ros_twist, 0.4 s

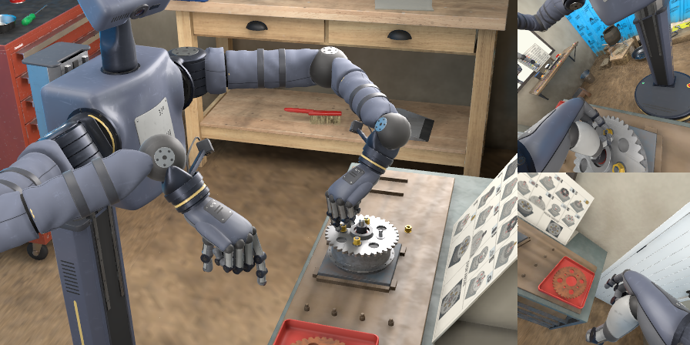R 460 -324 1102, 0 0 -100, 100 0 0, 56, tips 15 -1 125, 15 95 126, 6 44 74, -10 40 65, -22 39 59. L 508 76 966, 0 0 -100, 61 79 0, 0, tips 16 -36 124, 16 -58 126, 6 -44 64, -10 -41 57, -21 -41 52. Base. Camera 939 -1207 1826, -38 79 -48, 91 42 -4

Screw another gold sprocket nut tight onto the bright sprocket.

right_twist: {linear: {x: 0.000, y: 0.000, z: 0.000}, angular: {x: 0.00, y: 0.00, z: 0.00}}
right_gripper: {position: 0.056}
right_thumb: {thumb_x: 0.000, thumb_y: 0.000, thumb_z: 0.000}
right_index: {index_x: 0.000, index_y: 0.000, index_z: 0.000}
right_middle: {middle_x: 0.000, middle_y: 0.000, middle_z: 0.000}
right_ring: {ring_x: 0.000, ring_y: 0.000, ring_z: 0.000}
right_little: {little_x: 0.000, little_y: 0.000, little_z: 0.000}
left_twist: {linear: {x: 0.001, y: -0.001, z: 0.012}, angular: {x: 0.00, y: 0.00, z: 0.13}}
left_gripper: {position: 0.006}
left_thumb: {thumb_x: -0.003, thumb_y: 0.057, thumb_z: 0.018}
left_index: {index_x: -0.010, index_y: -0.059, index_z: 0.018}
left_middle: {middle_x: 0.000, middle_y: 0.000, middle_z: 0.003}
left_ring: {ring_x: 0.002, ring_y: 0.002, ring_z: 0.004}
left_little: {little_x: 0.000, little_y: 0.000, little_z: 0.002}
cmd_vel: {linear: {x: 0.000, y: 0.000}, angular: {z: 0.000}}
